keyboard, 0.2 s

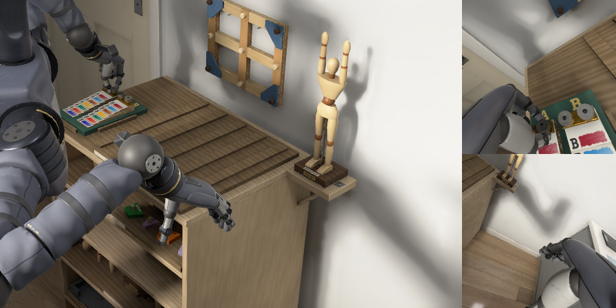R -40 852 1114, 0 100 0, 84 0 55, 96, tips 15 -12 123, 21 106 124, 4 106 125, -13 107 122, -28 104 102. L -307 1033 2018, 0 100 -1, -56 0 -83, 7, tips 16 -30 124, 15 -61 125, 7 -44 69, -10 -40 61, -21 -40 55. Base. Camera 1109, 2 53 85, 100 -4 0

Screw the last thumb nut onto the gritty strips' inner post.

L> s1 e24 x7 middle 0 0 -2 ring 0 0 -1 little -1 0 -1
